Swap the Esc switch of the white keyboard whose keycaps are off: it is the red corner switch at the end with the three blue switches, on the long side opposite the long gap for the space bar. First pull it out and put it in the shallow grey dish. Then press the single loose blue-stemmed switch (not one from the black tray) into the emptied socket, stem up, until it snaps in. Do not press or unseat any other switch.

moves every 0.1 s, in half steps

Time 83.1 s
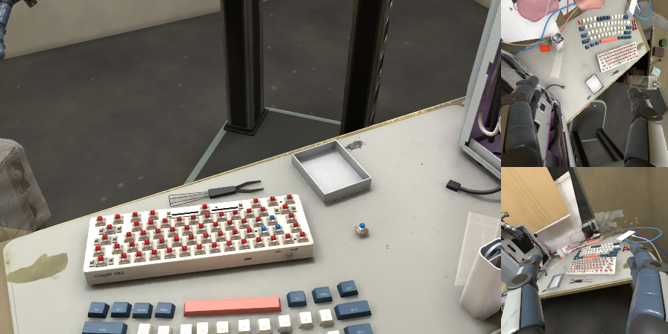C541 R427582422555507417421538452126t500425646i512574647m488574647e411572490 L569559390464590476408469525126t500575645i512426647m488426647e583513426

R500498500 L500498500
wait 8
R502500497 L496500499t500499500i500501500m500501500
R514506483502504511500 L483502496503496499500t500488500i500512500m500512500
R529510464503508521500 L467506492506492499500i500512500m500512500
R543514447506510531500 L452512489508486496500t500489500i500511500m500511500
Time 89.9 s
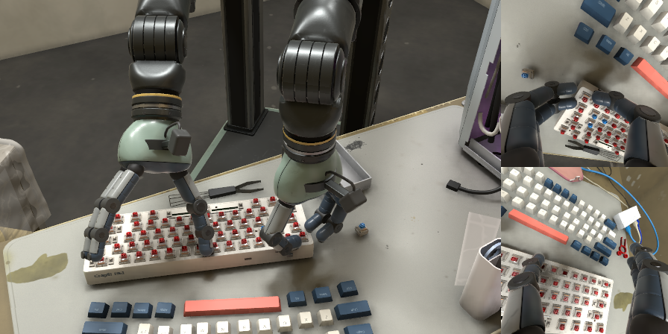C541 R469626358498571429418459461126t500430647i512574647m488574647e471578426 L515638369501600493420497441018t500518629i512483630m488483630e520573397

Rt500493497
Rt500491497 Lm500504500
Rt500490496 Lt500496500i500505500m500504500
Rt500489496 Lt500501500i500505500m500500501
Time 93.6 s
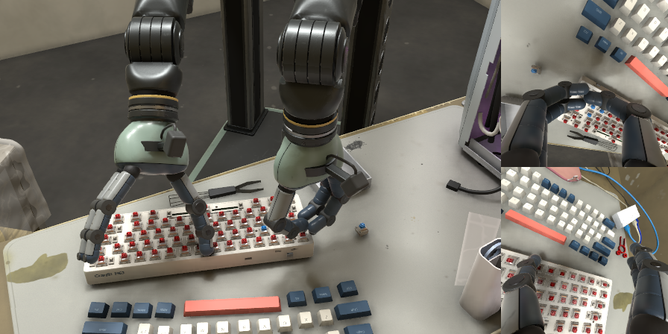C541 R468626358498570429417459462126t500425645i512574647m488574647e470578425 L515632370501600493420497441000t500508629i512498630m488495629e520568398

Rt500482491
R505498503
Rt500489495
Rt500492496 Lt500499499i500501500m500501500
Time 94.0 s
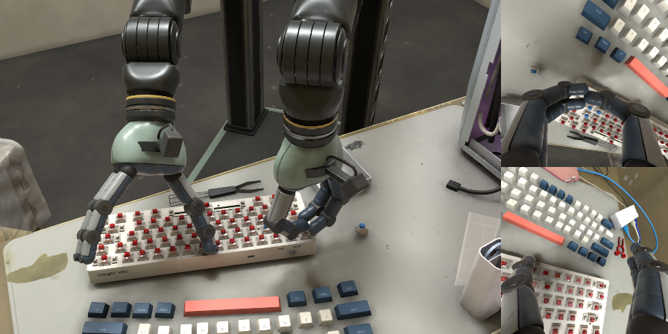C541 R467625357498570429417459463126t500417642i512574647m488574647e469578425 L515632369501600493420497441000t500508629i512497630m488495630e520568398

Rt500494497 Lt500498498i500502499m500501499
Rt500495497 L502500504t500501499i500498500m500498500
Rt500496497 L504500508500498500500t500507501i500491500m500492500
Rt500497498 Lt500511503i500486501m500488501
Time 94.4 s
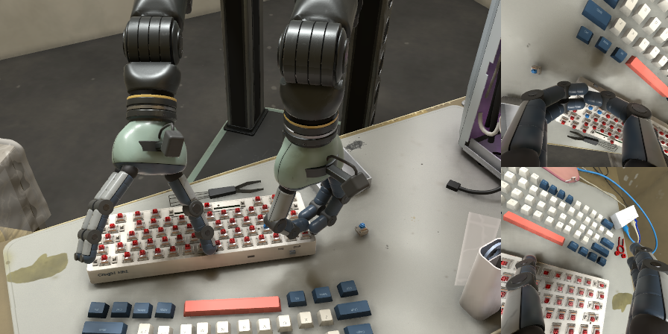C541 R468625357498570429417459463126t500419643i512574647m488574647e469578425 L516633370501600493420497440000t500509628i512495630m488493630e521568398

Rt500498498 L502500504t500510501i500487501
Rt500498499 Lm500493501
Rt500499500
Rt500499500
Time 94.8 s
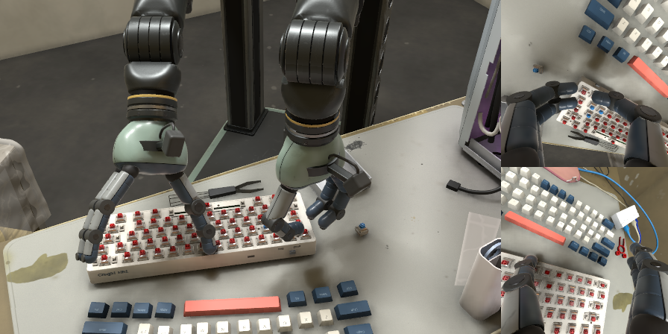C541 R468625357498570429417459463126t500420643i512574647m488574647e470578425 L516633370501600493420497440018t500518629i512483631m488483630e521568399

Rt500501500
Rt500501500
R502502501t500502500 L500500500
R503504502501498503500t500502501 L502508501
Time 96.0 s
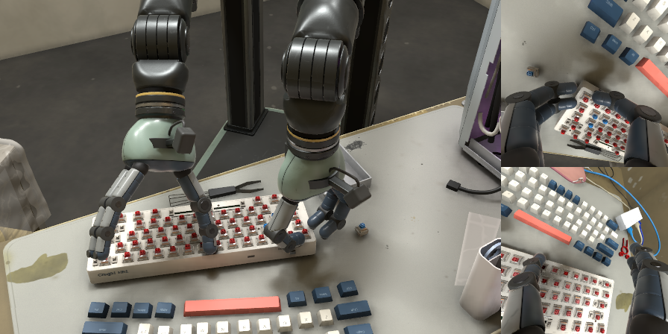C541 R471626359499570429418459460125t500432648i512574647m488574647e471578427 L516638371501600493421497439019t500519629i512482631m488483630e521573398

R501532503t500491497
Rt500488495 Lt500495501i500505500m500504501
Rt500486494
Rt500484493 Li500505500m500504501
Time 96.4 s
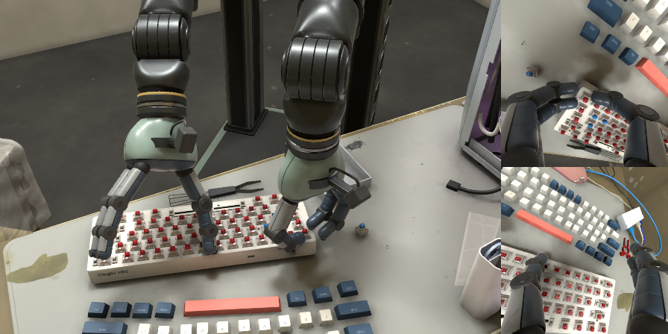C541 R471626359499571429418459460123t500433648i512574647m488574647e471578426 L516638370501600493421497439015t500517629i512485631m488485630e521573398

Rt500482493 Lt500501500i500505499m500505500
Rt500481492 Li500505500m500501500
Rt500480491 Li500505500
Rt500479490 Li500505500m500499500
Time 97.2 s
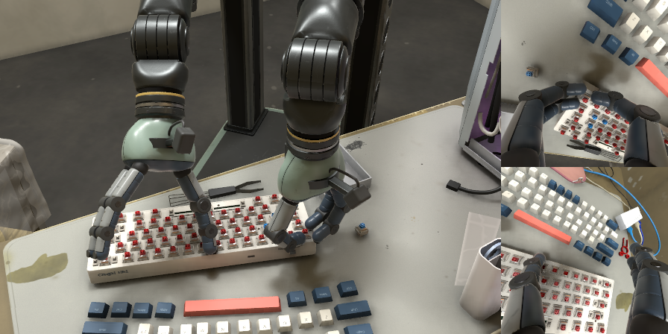C541 R470626359499570429418459460126t500430647i512574647m488574647e471578426 L516638370501600493421497439009t500517629i512495629m488486630e521573398

Rt500476488 Lt500485492i500508494m500512494
Lt500485491i500507496m500514493
Rt500477488 Lt500485491i500504499m500515493
R504532505 L502506501t500485491m500516492
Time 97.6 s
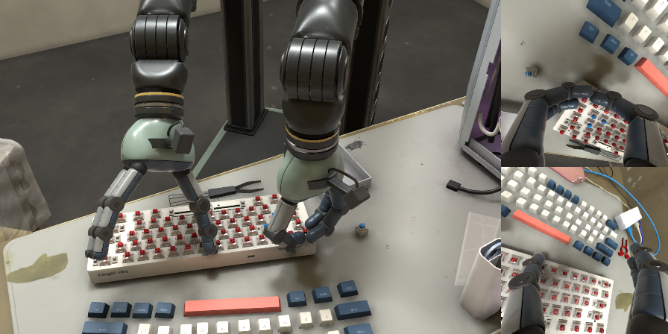C541 R470626359499570429418459461126t500429647i512574647m488574647e471578426 L516638370501600493421497439004t500515629i512503624m488485630e521573398

Rt500476487
hold
Rt500476487
hold
Rt500476487
Lt500486491m500515493
Rt500476487 L502500501t500487493i500499501m500514494
L503494502t500488493
L503488502t500489493i500498501
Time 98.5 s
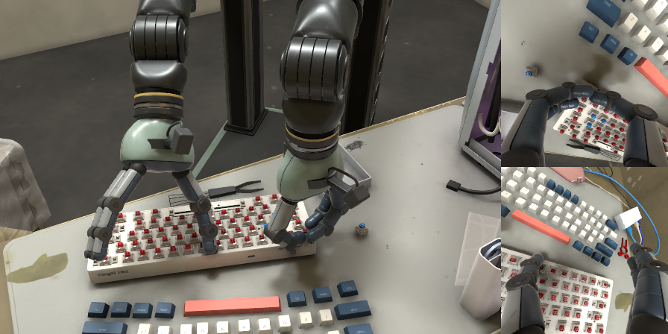C541 R470626359499570429418459461126t500428646i512574647m488574647e471578426 L516637370501600493421497439004t500515630i512503625m488485632e521573398

L503486502t500491494i500498502m500512494
L502482501t500490493
Rt500476487 L501480503
L501478503t500487492i500502500m500514492
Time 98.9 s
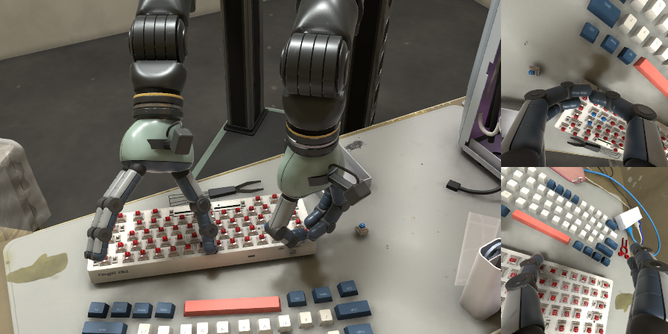C541 R470626358499570429418459460126t500428646i512574647m488574647e471578426 L516636371502600493421497439000t500510627i512501627m488492629e521571399

L502484501t500493497m500507498
L499488497t500495498m500503500
L499490497t500495498m500502500
Lt500494498m500503500
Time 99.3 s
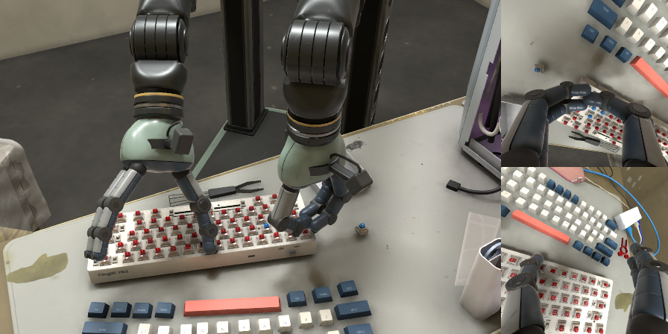C541 R470626359499570429418459461126t500428646i512574647m488574647e471578426 L516633371501600493421497439000t500507626i512500628m488497627e521569399

hold
Lm500504499
L501500498t500497499i500501500m500502500
R501500498500500500500 Lt500501500i500498501m500499501
Lt500502501i500497502m500498502
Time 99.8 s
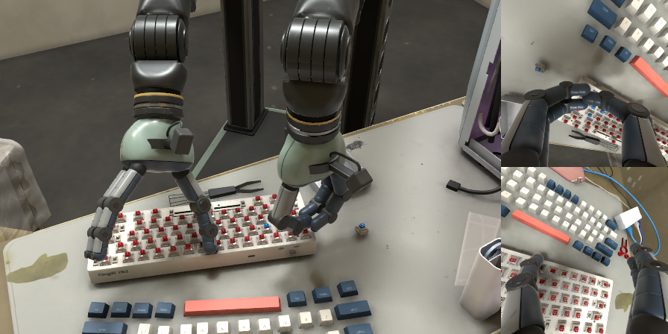C541 R470626359499571429417459461126t500428646i512574647m488574647e471578426 L516633371501600493421497439000t500506628i512499629m488498629e521568399

R501500498t500476487 Li500498501
L500498500
Rt500488492 Lt500499500
Rt500492495
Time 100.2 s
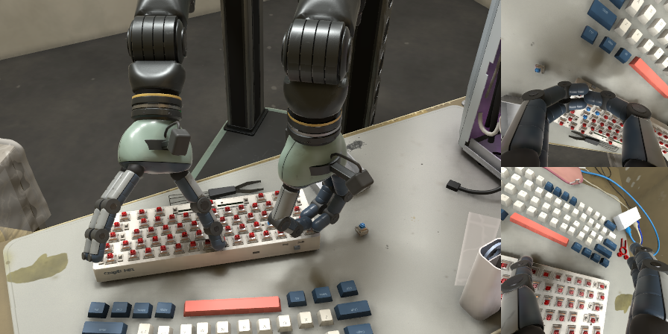C541 R470625358499570429417459462126t500414640i512574647m488574647e471577426 L517633371501600493421497439000t500508629i512497630m488496630e521568399

Rt500494497 L501500503t500502500i500497500m500497500
Rt500496498 Lt500507501i500491501m500491500
Rt500498499 L502500504t500511501i500489500m500487500
Rt500499500 L501500503i500488501
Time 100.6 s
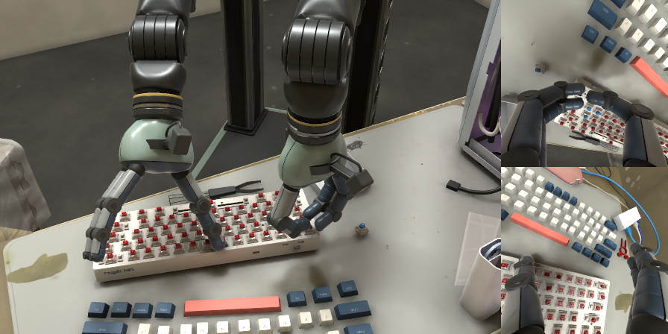C541 R470625358499570429417459462126t500416641i512574647m488574647e471577426 L517633371501600493421497439006t500513629i512491630m488490630e522568399

Rt500501500
Rt500502501
Rt500502501
Rt500503501
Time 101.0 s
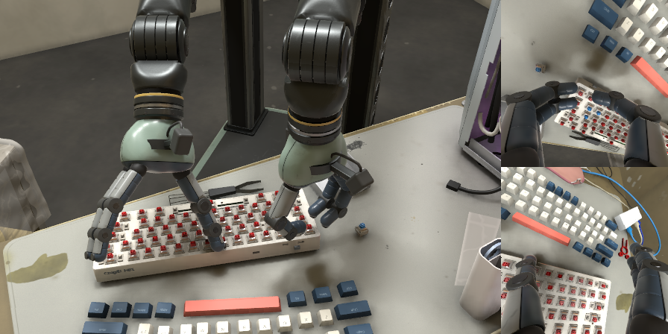C541 R470626358499570429417460461126t500418643i512574647m488574647e471578426 L517633371501600493421497439018t500518630i512483631m488483630e522568399

Rt500504501
R499498502t500505501 L501500503498498499500
R499490502t500505502 L503502509
R501484503501498506500t500504502 L506502513500496500500
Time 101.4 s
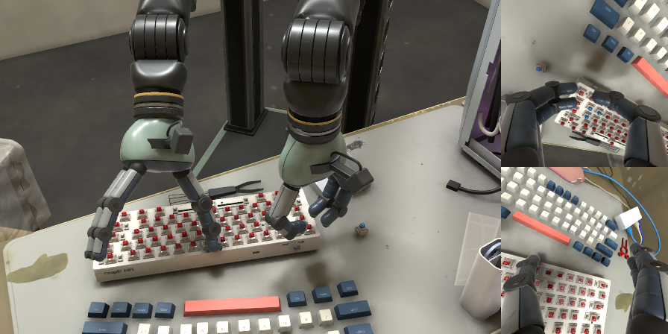C541 R470625358499571429418459461126t500424645i512574647m488574647e471577426 L517633372502600493421497439018t500519630i512483631m488483630e522569400

R506482506499494512500
R511486509500492514500 L504500505
R511494509
R510498507
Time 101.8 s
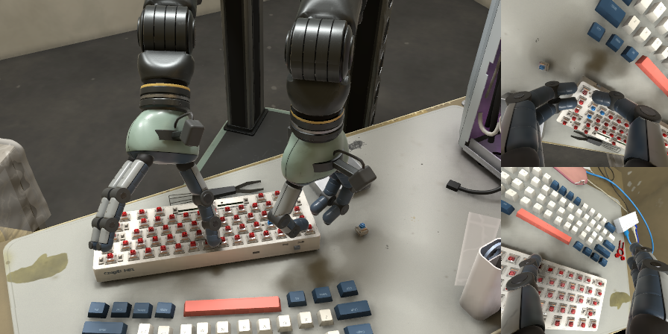C541 R472623360497571429422454458126t500425646i512574647m488574647e473575427 L518633373502600493422497438018t500519630i512483631m488483630e522569401

hold
hold
hold
R498500499499500497500 L500506500
R498504496499502494500t500499500 L501514498
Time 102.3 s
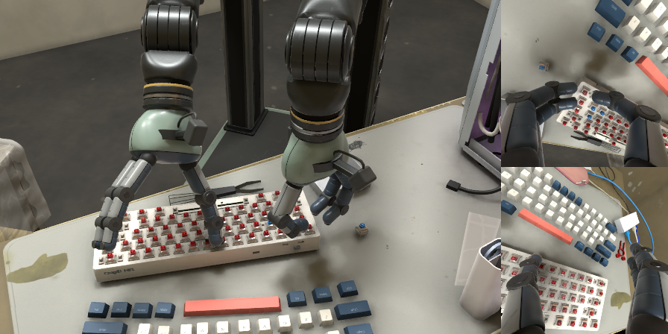C541 R472623360497570429422454458126t500426646i512574647m488574647e474576428 L518633373502600493422497438018t500519630i512483631m488483630e522569401

R496506495 L501518498
R498508496 L501516498
R500510500500500500500 L501514498
R501514503 L500514500
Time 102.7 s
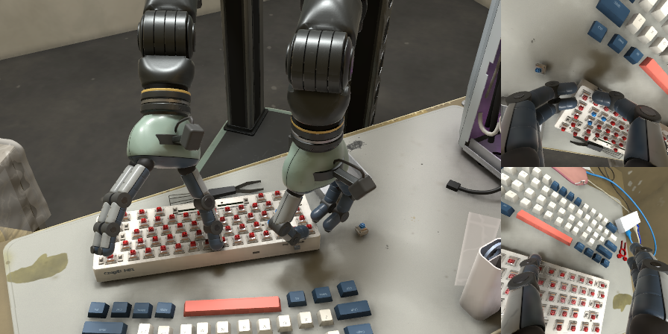C541 R472625359498570429421455459126t500425646i512574647m488574647e473577427 L518637372502600493422497438018t500519630i512483631m488483630e522572401

R499518504 L500512500
R498524506t500499499 L498510499
R496526507
R496530507t500497498
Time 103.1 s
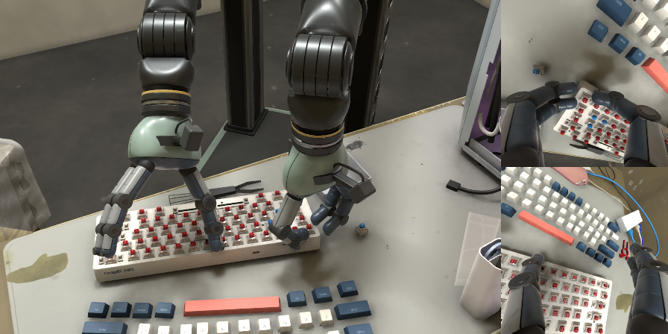C541 R472625359499570429419457459126t500429647i512574647m488574647e473578427 L518638372501600493422497438018t500518629i512483631m488483630e522573400

Rt500495497 Lt500494501i500505500m500504501
R495528504t500493497
Rt500491497 Li500505500m500504501
Rt500490497 L502508501t500501500i500505499m500500501
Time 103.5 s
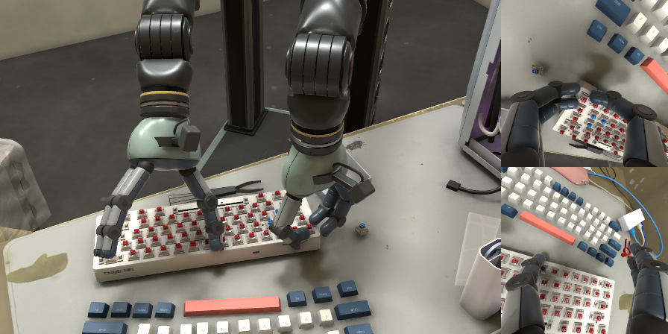C541 R472626360500570429418459460126t500430647i512574647m488574647e472578427 L518638372501600493422496438012t500515630i512487631m488485631e522573400

Rt500489496 Li500505500
Rt500488495 Li500505500
Li500505500m500499500
Rt500487494 Li500505501
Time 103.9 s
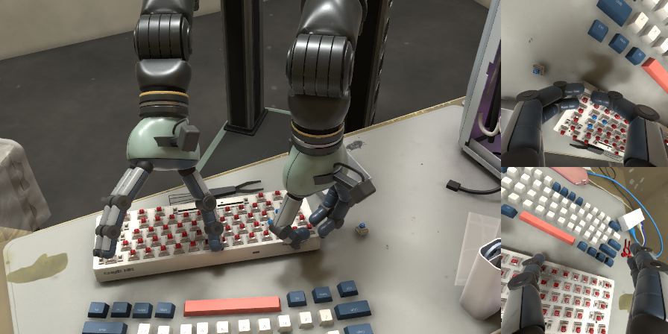C541 R472626360500570429418459460126t500430647i512574647m488574647e472578427 L518638372501600493422497438010t500517629i512493630m488486630e523573400

Rt500486494 Lt500495498i500502499m500504499
Rt500485494 Lt500489495i500505496m500508497
Rt500485493 Lt500485491i500508493m500512494
Rt500484493 Lt500485492i500507495
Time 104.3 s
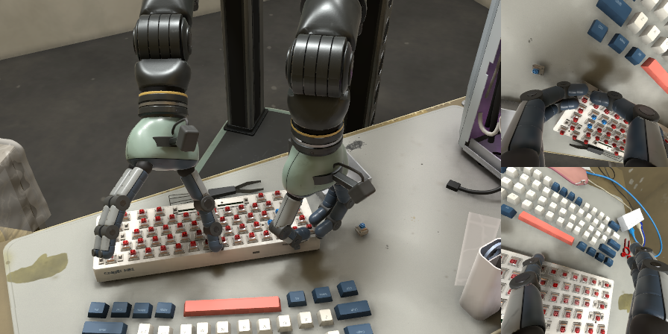C541 R472626359500570428418459460126t500428647i512574647m488574647e472578427 L518638372501600493422497438007t500516629i512498627m488485630e522573400

Rt500484492 Lt500485491i500506497m500514493
Rt500484492 Li500503500
Rt500483491 Lt500487492i500503500m500514494
Rt500483491 Lt500486492
Rt500483491
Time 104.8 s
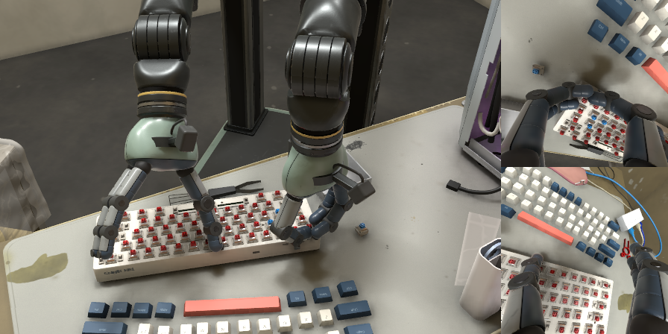C541 R472626359500570428418459460126t500427646i512574647m488574647e471578427 L518638372502600493422497438001t500512628i512503625m488485630e522573400

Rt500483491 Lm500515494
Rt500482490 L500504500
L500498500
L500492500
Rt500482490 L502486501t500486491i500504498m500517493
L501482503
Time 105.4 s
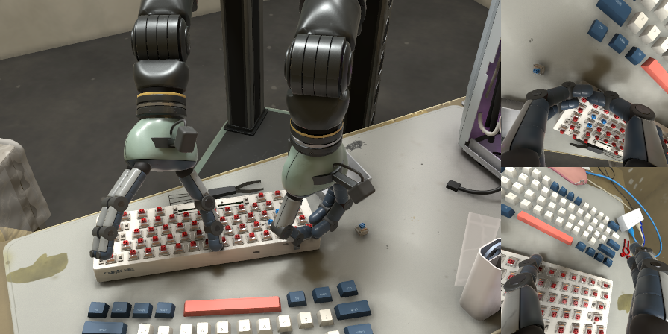C541 R471626359500570429418459460126t500426645i512574647m488574647e471578427 L518638372502600494422498438001t500512630i512503626m488486631e522572400

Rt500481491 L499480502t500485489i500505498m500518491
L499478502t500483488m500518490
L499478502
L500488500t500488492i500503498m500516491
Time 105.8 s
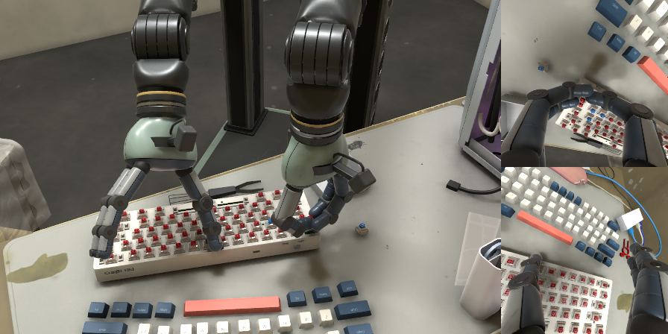C541 R471626359500570429418459460126t500426646i512574647m488574647e471578427 L518634373502600493422497438000t500510629i512503627m488485634e522570401

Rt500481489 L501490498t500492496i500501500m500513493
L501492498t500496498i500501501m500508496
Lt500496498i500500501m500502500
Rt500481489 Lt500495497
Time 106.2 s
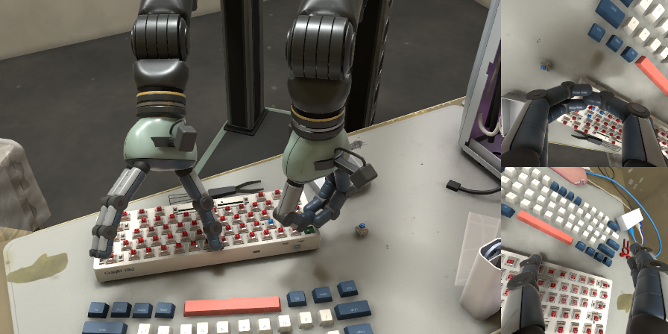C541 R471626359500570429418459460126t500426646i512574647m488574647e471578427 L518633373502600493422497438000t500506628i512501628m488497628e523569401

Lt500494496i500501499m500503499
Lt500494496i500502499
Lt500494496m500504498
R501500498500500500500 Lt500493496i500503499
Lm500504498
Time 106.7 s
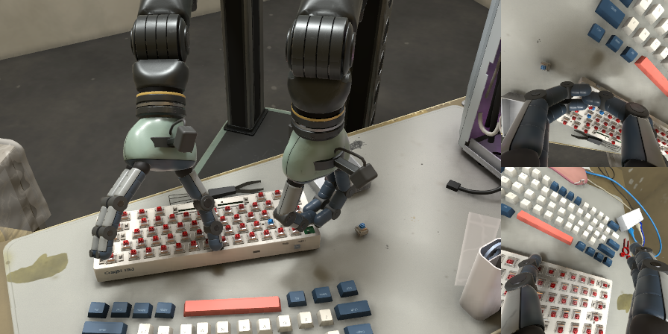C541 R471626359501570429418460460126t500425645i512574647m488574647e471578427 L518633373502600493422497438000t500505628i512500627m488498628e522569401

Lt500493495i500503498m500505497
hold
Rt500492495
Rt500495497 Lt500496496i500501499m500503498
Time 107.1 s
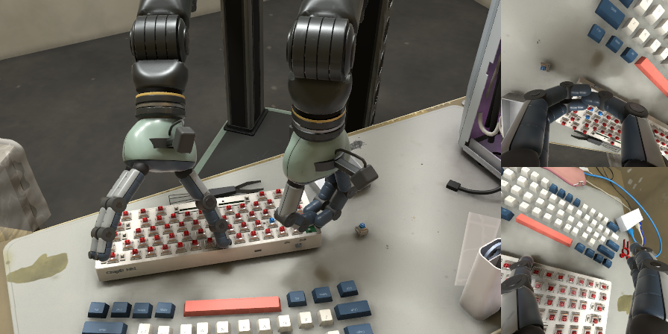C541 R471625358500570428417460461126t500415640i512574647m488574647e471578427 L518633373502600493422497438000t500505628i512500627m488498628e523568401

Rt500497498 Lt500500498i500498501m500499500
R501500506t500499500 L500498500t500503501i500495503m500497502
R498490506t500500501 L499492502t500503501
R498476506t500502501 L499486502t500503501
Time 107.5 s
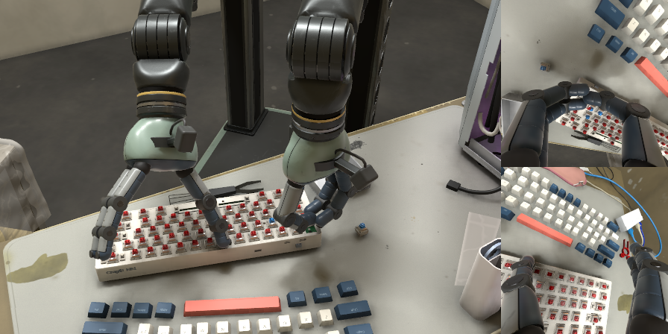C541 R472625359500570428417460461126t500416641i512574647m488574647e471577427 L518633373502600493422497438000t500507628i512497629m488496629e523568401

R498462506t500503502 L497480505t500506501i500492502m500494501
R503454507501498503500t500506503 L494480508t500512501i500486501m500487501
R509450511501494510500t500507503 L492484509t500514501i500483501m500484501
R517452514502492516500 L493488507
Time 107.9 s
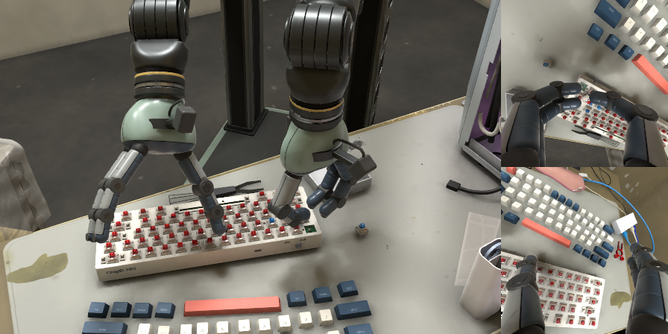C541 R472619360500570429418459460126t500420644i512574647m488574647e472571428 L517630373502600493422497438010t500515629i512488630m488488631e522566402

R514468512 Li500493500m500493500
L498496503
R502496501t500501500
Lt500499500i500501500
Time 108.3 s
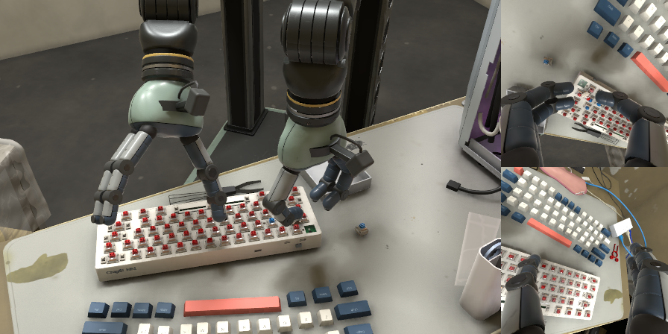C541 R474614361498571429423454457126t500425645i512574647m488574647e474568429 L516629374502600493422497438027t500523630i512478631m488479631e521565403

hold
hold
R490484501 L500500500501526498500t500495500i500505500m500505500
R479468498 L500500500501556496500i500505500
R471456497 L500498500502592494500i500505500m500505500
